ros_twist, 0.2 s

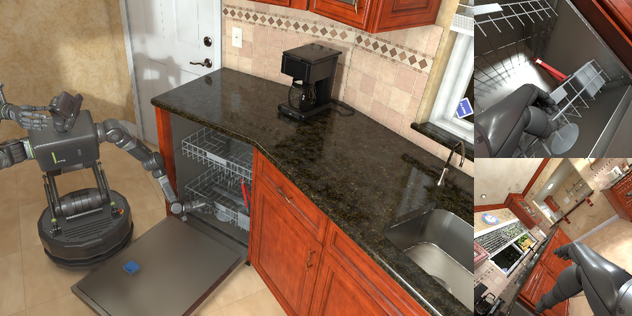R 405 -42 980, 21 97 -10, 97 -20 13, 96, tips 15 -12 123, 21 106 124, 4 106 125, -13 107 122, -28 104 102. L 323 686 125, 13 70 -70, -14 -69 -71, 14, tips 15 -32 124, 21 -61 125, 4 -62 125, -13 -62 121, -26 -64 110. Camera 1919 -14 1667, -73 40 -55, 46 89 2

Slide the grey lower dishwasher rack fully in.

right_twist: {linear: {x: 0.000, y: -0.003, z: 0.000}, angular: {x: 0.00, y: 0.00, z: 0.00}}
right_gripper: {position: 0.096}
right_thumb: {thumb_x: 0.000, thumb_y: 0.000, thumb_z: 0.000}
right_index: {index_x: 0.000, index_y: 0.000, index_z: 0.000}
right_middle: {middle_x: 0.000, middle_y: 0.000, middle_z: 0.000}
right_ring: {ring_x: 0.000, ring_y: 0.000, ring_z: 0.000}
right_little: {little_x: 0.000, little_y: 0.000, little_z: 0.000}
left_twist: {linear: {x: -0.009, y: 0.020, z: 0.001}, angular: {x: 0.00, y: 0.00, z: 0.00}}
left_gripper: {position: 0.014}
left_thumb: {thumb_x: 0.000, thumb_y: 0.000, thumb_z: 0.000}
left_index: {index_x: 0.000, index_y: 0.000, index_z: 0.000}
left_middle: {middle_x: 0.000, middle_y: 0.000, middle_z: 0.000}
left_ring: {ring_x: 0.000, ring_y: 0.000, ring_z: 0.000}
left_little: {little_x: 0.000, little_y: 0.001, little_z: -0.005}
